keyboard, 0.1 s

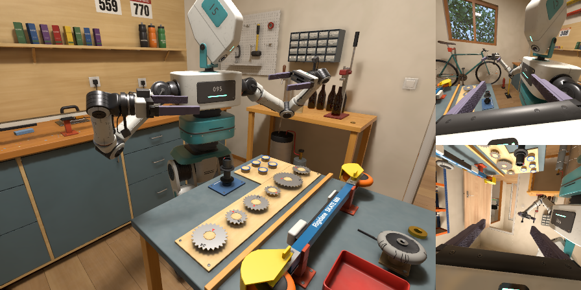R -91 141 727, 93 7 37, -37 -5 93, 128. L 282 107 1074, -91 7 -40, -41 -25 88, 128. Base. Camera 481, 0 36 93, 100 0 0

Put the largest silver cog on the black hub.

B 1 0 1.4
